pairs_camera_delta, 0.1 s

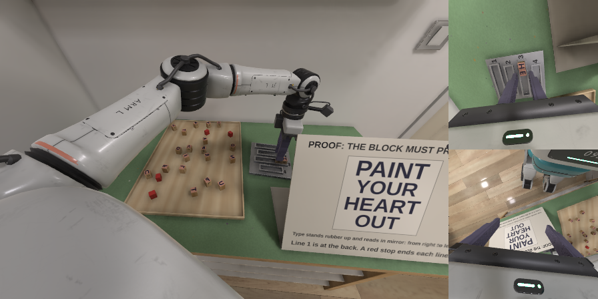R 273 23 105, 0 74 68, -83 -38 41, 128. L 207 17 576, 1 73 68, -19 67 -72, 31. Base. Head 34 43. Camera 465, 0 -74 -68

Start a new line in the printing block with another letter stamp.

R: position x=+0 y=+0 z=+0 | L: position x=-30 y=-18 z=+4 rotation rx=+0.0 ry=+2.7 rz=+2.4 | base forward=+0 left=+0 turn_left=+0.0 | head pan=-0.2 tilt=+0.0
